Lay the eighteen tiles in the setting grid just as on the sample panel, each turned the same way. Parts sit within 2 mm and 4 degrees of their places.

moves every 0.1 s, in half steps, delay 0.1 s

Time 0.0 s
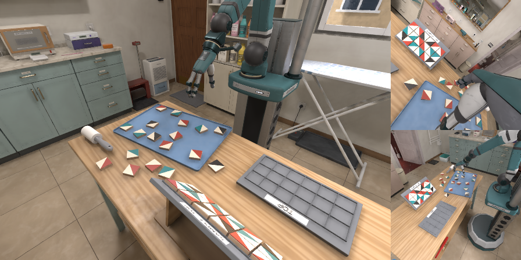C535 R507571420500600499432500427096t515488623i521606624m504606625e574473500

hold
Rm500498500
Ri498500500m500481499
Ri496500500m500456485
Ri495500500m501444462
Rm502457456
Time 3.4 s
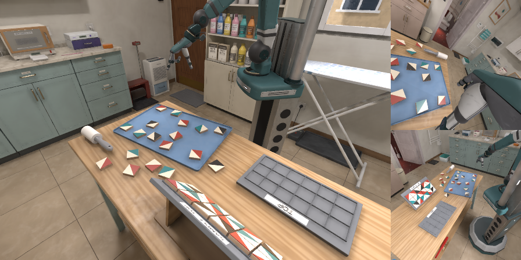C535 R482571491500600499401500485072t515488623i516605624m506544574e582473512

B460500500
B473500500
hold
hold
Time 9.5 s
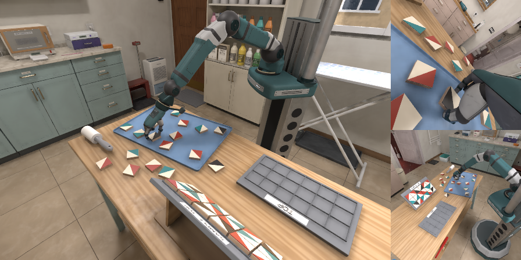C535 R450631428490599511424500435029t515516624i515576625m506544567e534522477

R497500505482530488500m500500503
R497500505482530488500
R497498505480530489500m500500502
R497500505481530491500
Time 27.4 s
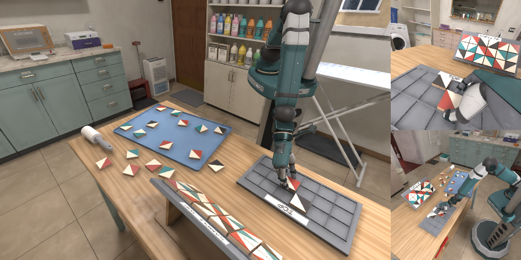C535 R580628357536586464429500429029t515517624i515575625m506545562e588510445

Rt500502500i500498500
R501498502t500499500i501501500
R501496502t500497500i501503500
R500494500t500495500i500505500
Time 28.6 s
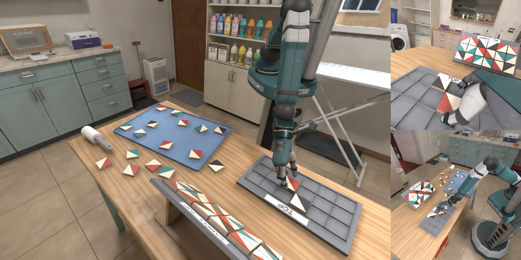C535 R579624357536586464429500429039t515509624i515584625m506543574e588509447

R430470533508506506500
R415484537508508506500
R409494540508508508500
R407496541508508508500
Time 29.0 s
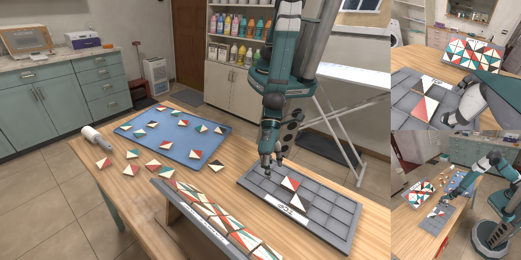C535 R564619364530589466426500433040t515509624i515584625m506543574e583503453

R408498543510508508500
R408500543510508506500
R407500541508508506500
R405498541508508508500
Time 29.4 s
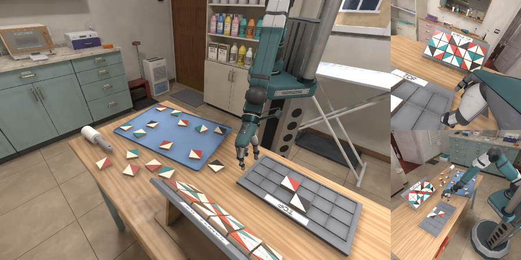C535 R545619373524593471422500437040t515509624i515584625m506543574e576501457

R405498541508508508500
R405500541508508506500
R412502542510506506500
R426506534508504506500
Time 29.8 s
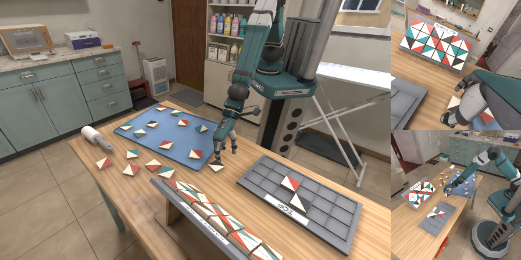C535 R526619382518595475419500442040t515509624i515584625m506543574e568501461

R446512524505502505500
R471510514
R487504507
hold
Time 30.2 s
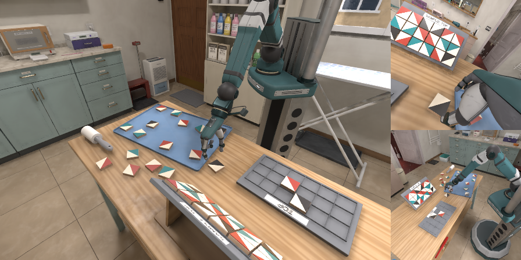C535 R516621386515596479418500443040t515509624i515584625m506543574e563503462

hold
hold
hold
hold
R506508490500498500500
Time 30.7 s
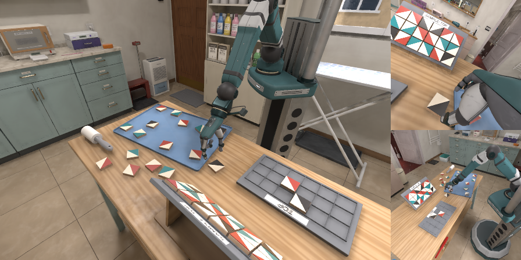C535 R516621386515597479418500443040t515509624i515584625m506543574e563503462

R512518482500496500500
R515532479500494500500
R514540482
R509540487500496500500
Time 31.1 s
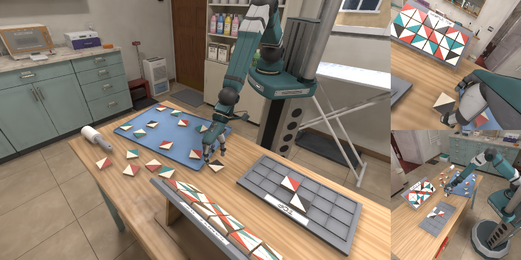C535 R518625383515597479420500441040t515509624i515584625m506543574e563506460

R503536495i500499500
R500522500t500507500i500493500m500500499
R500508500t500504500i500495500m500501500
R500502500498502499500t500504500i500495500m500500501
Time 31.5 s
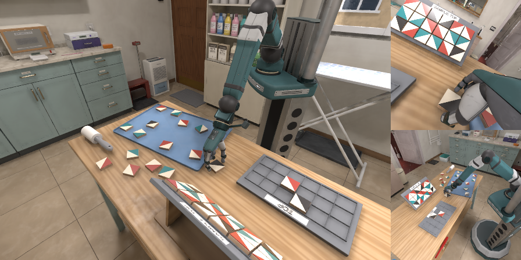C535 R519632382516597480420500440035t515512624i515581625m506544574e561511456

R500500500498504499500t500503500i500497500m500500501
Rt500503500
Rt500501500i500498500
Rt501510499i501489499m500500498
Rt501519497i501481496m500500497
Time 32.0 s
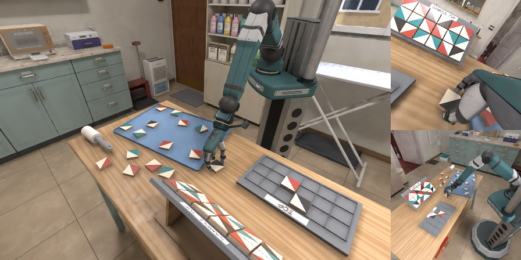C535 R519632381516596478419500441030t515515625i516577625m506544575e561511456

Rt501518497m500500497
R499500502495506497500t501515497i501486497m500500497
R499500504490514494500t500511499i501490499m500500497
R499500504488516493500t500508499i501493499m500500497
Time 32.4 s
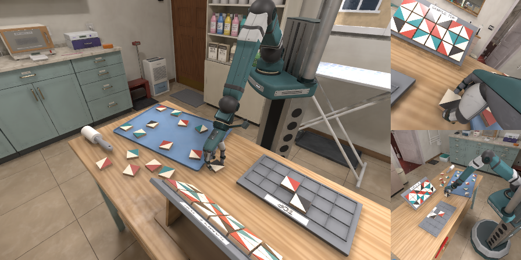C535 R519632381516596477418500442027t515517624i515574625m506544571e561511456

R501500502490514492500i501492499m500500497
R501498502495508495500t501513498i502486498m500500497
R500492500m500500497
R502472499t501514498m500500497
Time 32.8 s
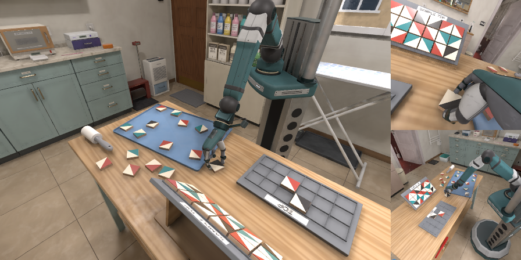C535 R519632382518593469413500450028t515517624i515575625m506544568e561511456

R511450493499500498500m500500497
R537444476501494496500t501512499i501488498
R564454459503488495500t501511499i501489498m500501498
R580474444505486495500t501510499i501490498
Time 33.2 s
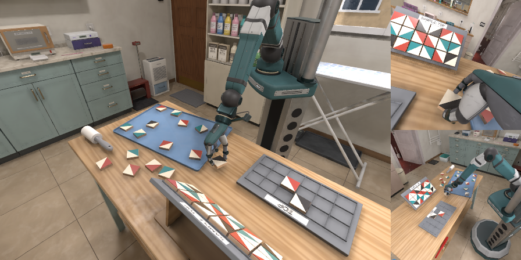C535 R522623380520593469414501449028t515517624i515574626m506544564e565506459

R588490440504484493500t501509499i501491499
R591498439504484493500t500508499i500492499
R593498438505484495500
R593498438505486495500i500492499m500500501
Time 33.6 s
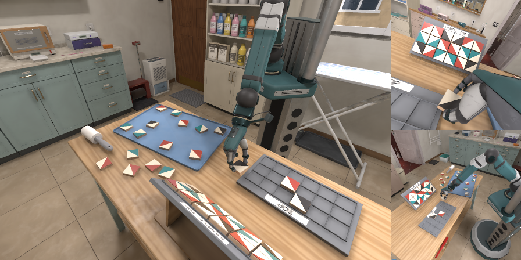C535 R540620368527593475420507440028t515516625i515575626m506545563e573505455

R593500438503486495500t500507499i501493499
R593502438503486495500t500506499i501494499m500500502
R590504441505488495500t500505499m500499502
R572512452505492495500t501506499m500499502
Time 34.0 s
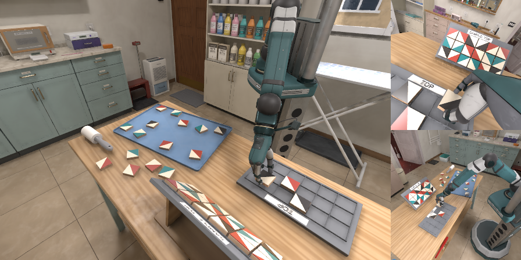C535 R560620355533593481427512432029t514516625i515575626m506545564e580509448

R551518466503494497500t501510499i501491499
R526512483t501514498i501487498m500501499
R511504495t501515498i502486497m500501498
hold
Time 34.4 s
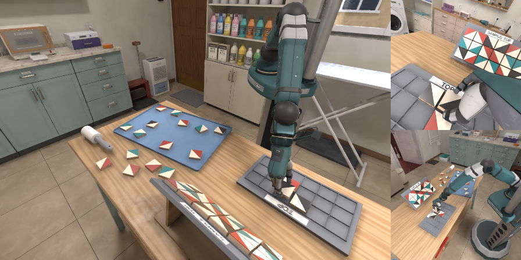C535 R571623347536592485431516429028t515516624i515574626m506544565e585515443

Rt501513498i502487497m500500498
Rt501512498i501488498
Rt501513498
Rt501515498i501486498
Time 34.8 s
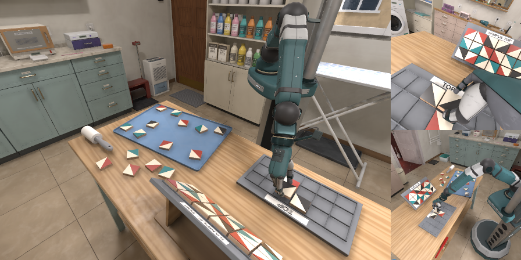C535 R571623347536592485431516429028t515516624i515574625m506545563e585515443

hold
Rt501514498
Rt501512499i502488498
Rt501509499i501491498
R498502499498502501500t501507499i501492498
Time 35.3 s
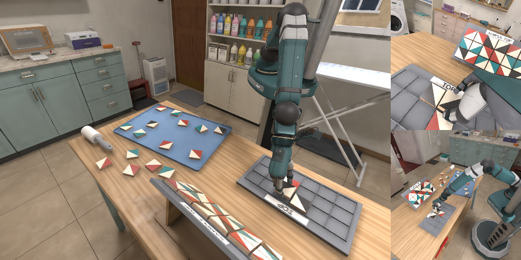C535 R571623347536592485431515429028t515517625i515574626m506545563e585515443

R495506497i500494499m500500501
R496512499500502500500t501509499i501492499m500500502
R498514501t501513498i501488498
R500512500t501517497i502483496
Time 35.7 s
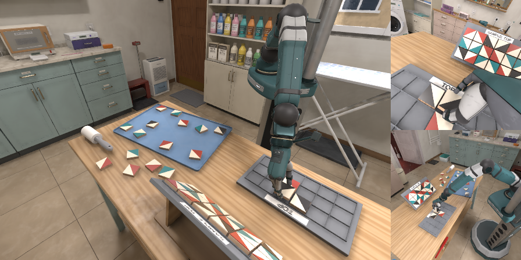C535 R571624347536592484431515430029t515516624i515575625m506545564e584516443

R500510500m500500499
Ri502484497
Rt500512498i501489498
Rt500504500i500496500m500500501
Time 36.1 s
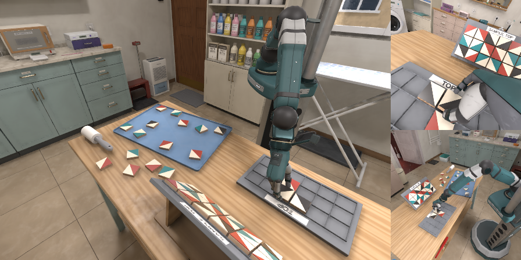C535 R571627346536592484431515430028t515517624i515574625m506545564e584517442

R500498500t500499500i500501500
R500496500500500500500t500497500i500503500
R500494500t500495500i500505500
Rt501494500i500508500m500499504
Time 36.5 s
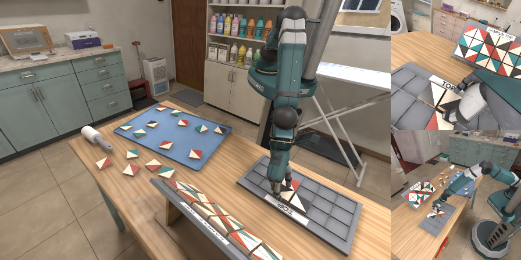C535 R571626346536592484431515430031t515515624i515577625m506545565e584517442

Rt501496500i500506500m500499507
Rt500499500i500503500m500499507
Rm500500505
R499496502t500499500i500501500m500500503
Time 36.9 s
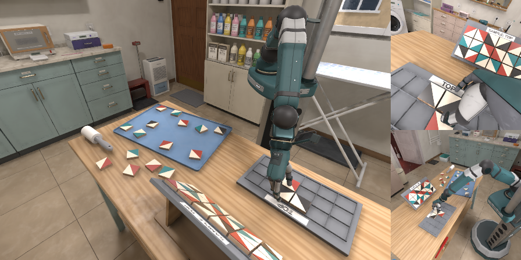C535 R571626346536592484431515430038t515510624i515583625m506543572e584517442

R493474506501496504500m500500502
R481454513504492507500
R454456531508484514500i500501500
R430472547511478520500
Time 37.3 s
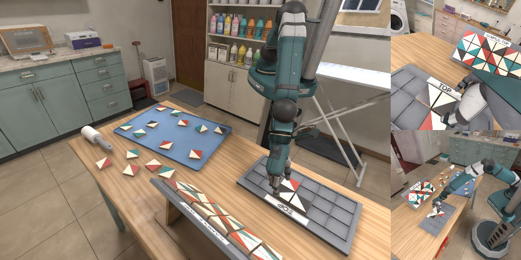C535 R567620349533593487433514427039t515509624i515584625m506543574e584513445

R417488555514474523500
R414494558512474524500
R416498557510474524500
R416498557510474524500
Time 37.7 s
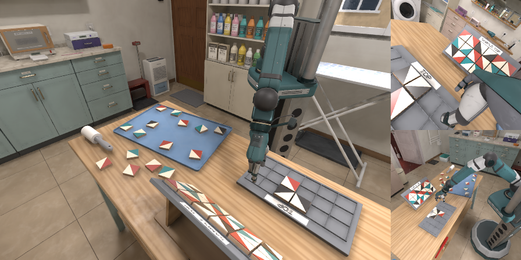C535 R548617362515599502447510416040t515509624i515584625m506543574e576507451

R414500560509474527500
R412500560507474527500
R411500563507476527500
R411500563505478528500
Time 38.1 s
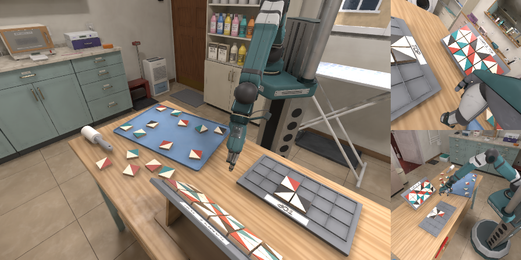C535 R531618374498600508461506408040t515509624i515584625m506543574e571505455

R411500565505480528500
R411500565503482528500
R411502563503486528500
R415504562503490526500
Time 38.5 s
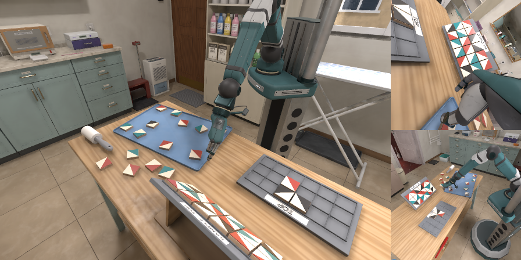C535 R512617387476597509473503404040t515509624i515584625m506543574e565503461

R427510552502492522500
R445514541501494518500
R469510523501496510500
hold
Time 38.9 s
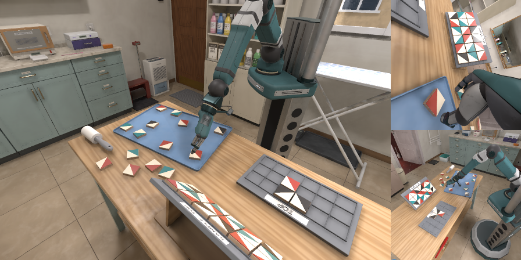C535 R498620397461592509478500402040t515509624i515584625m506543574e559503465

hold
R499500502500500500500
hold
hold
hold
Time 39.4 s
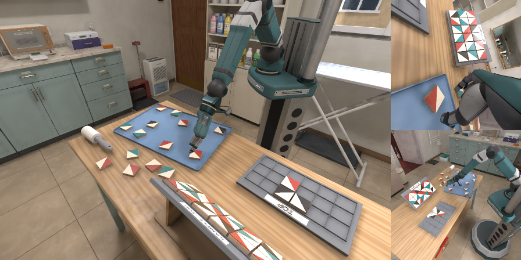C535 R497620397461591509479500402040t515509624i515584625m506543574e559504465

R510520499
R516540500
R514552498499500498500
R508548498
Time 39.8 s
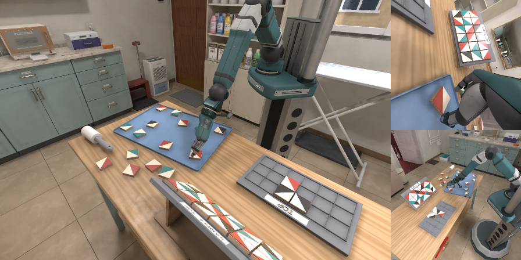C535 R500627397461592509479500402040t515509624i515584625m506543574e557507463

R504534499t500507500i500493500m500500499
R502514499t500504500i500496500m500500501
R500502500499498502500t500504500i500495500
Rt500503500i500496500m500500501
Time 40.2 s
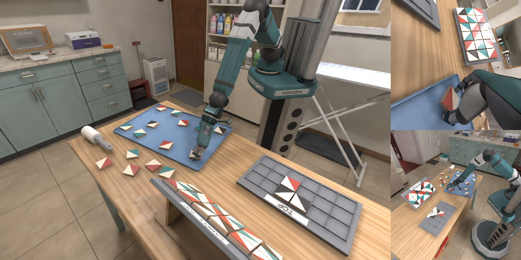C535 R500631397461592508479500402033t515513624i515580625m506543574e556510461

R501500502501498502500t500503500
Rt500501500
Rt501511498i501488498m500500498
Rt501516498i502483497m500500497
R500498500499502498500t501514498i502486498m500500497
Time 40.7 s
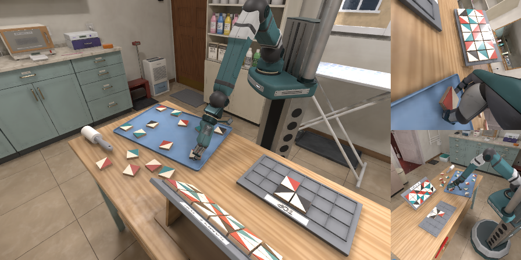C535 R500631397460591508480500402029t515516624i515576625m506543574e556510461

R498498499497510490500t500511499i501489499m500500497
R496498499495520483500t500508499i500492499m500500497
R496498501494526477500t500505499i500494499m500500497
R496498501492528477500t500504499i500495499m500500497
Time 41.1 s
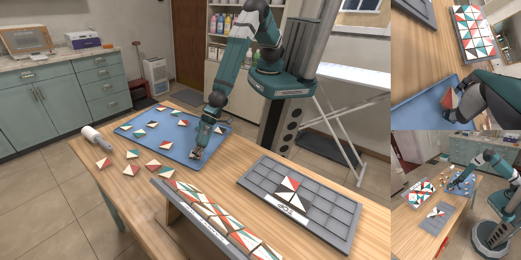C535 R500631397467594509473500404027t515517624i515575626m506543570e556510461

R496498501492528479500t500503500i500497500m500500497
R496500501491528480500t500503500i500498500m500500499
R494500502489528482500t500502500m500500501
R494500502489528482500m500500503
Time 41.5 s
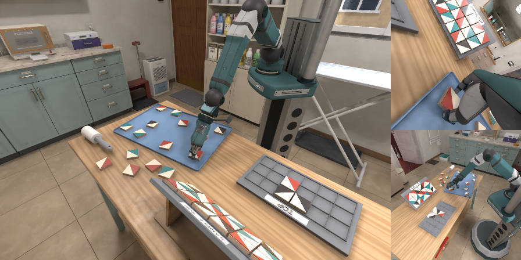C535 R500631397484598508453500412029t515516624i515576626m506543567e555510462

R497498503489528482500i500498500m500500503
R497498503487530483500m500500503
R497500503486530485500t500501500
R497500503486528485500m500500502
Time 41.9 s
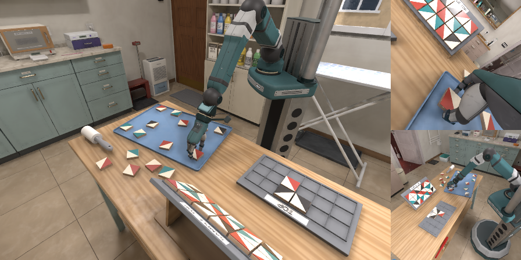C535 R499631397498600501435500424029t515516624i515576626m506543570e554510462

R497500505486528485500
R497500505484528488500
R497500505482528488500i500499500
R497500505482528488500m500500501
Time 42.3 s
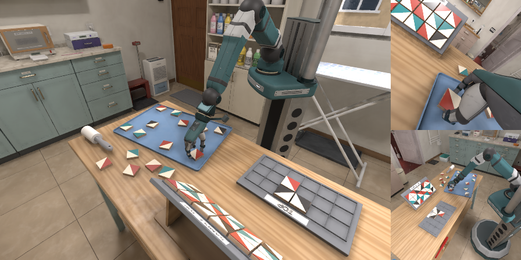C535 R499631397508599488419500441029t515515624i515576626m506543572e553510463

R499500504482528488500
R500502506480528489500
R500502506479528491500
R500502506477526492500
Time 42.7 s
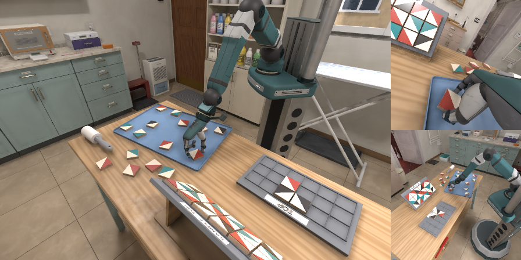C535 R499631397512596474410500457030t515515624i515576626m506543573e553510464

R499502504477524492500
R499502504478522493500t501503500i501497499
R501500504484514496500t501509499i501492498m500500499
R501494502t501515498i502486497m500500497
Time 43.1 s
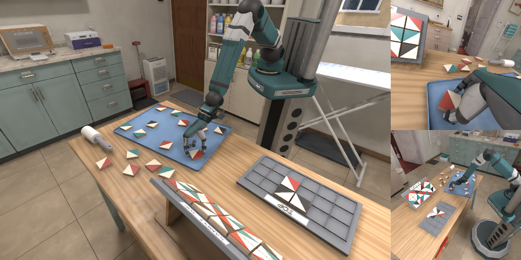C535 R499631398511589456403500474029t515515624i515576626m506543573e552511464

R504472499t501522496i502480496
R514450496500498500500t502525495i503477495m500500497
R545448488500492500500t502524495m500500497
R575458478500486500500t502521496i502479495m500500497
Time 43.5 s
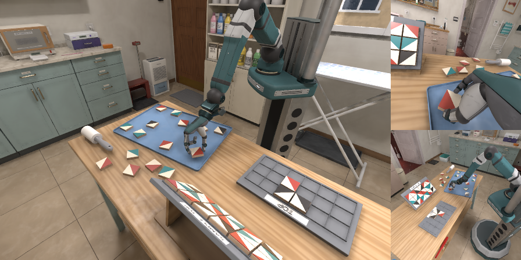C535 R500626397511588453403500476027t515517624i515574625m506543570e554507466

R592476474502482499500t501518496i501482496m500500497
R600490472502480499500t501516497i501485497m500500497
R604498471500480500500t501513498i501487498m500500497
R603500469500480500500t501512498i501489498
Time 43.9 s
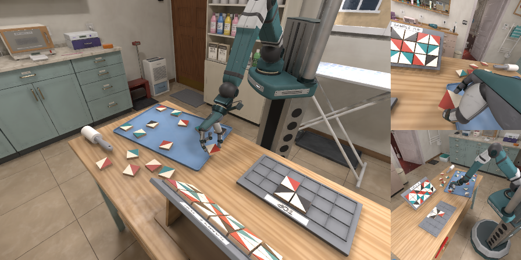C535 R521620392517588456407500463027t515517624i515574625m506543566e565499465

R603500469500480500500t501511498i501490498m500501498
R605500468499480498500t501510499
R605500468499480498500t501509499i502491499
R605500468500478500500t501512498i502488498m500501499
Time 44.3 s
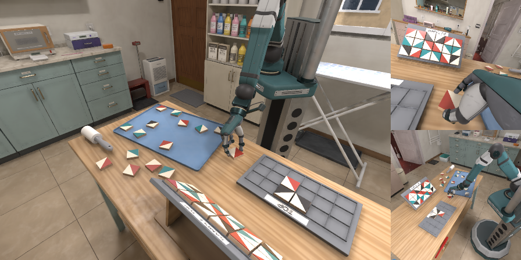C535 R540620387523588459412500452028t515517624i514575625m506544563e572498462

R606500470500478500500t501515498i502487498
R606500470500478500500i501486497
R605500468499478498500
R602502469499480498500
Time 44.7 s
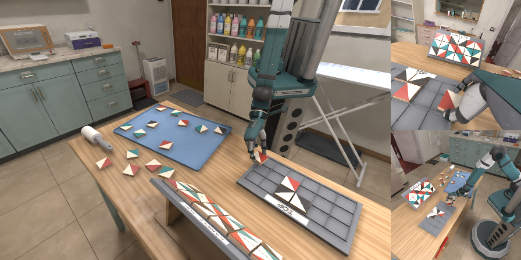C535 R561620380529588463421500438028t515517624i515575625m506545563e581497459

R583510476499484498500t501514498
R560518484500488500500t501513498i502487498
R533514491i502488498
R514504496500498500500
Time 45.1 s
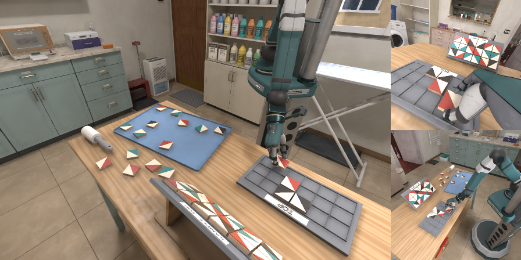C535 R578622375533588467429500429028t515517624i515574625m506545563e588499455

Rt501512498
Rt501513498
hold
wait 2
R499504502497504497500
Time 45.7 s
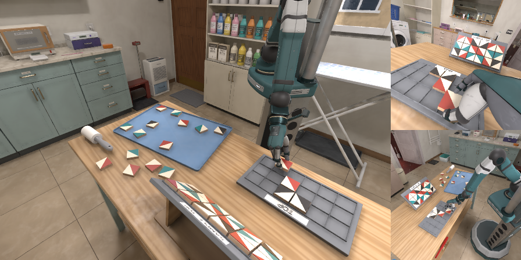C535 R580623375534588467430500428028t515517624i515574625m506545563e588500454

R499510502495506495500
R499518502
R500522500
R500518500
